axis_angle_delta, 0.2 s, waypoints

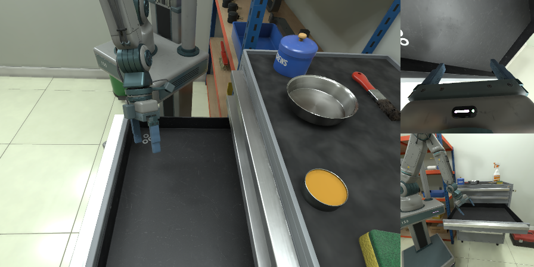R 330 354 131, 33 42 -84, 14 86 49, 110. Camera 569 706 634, -55 -39 -74, -63 77 6

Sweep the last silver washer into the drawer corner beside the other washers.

done
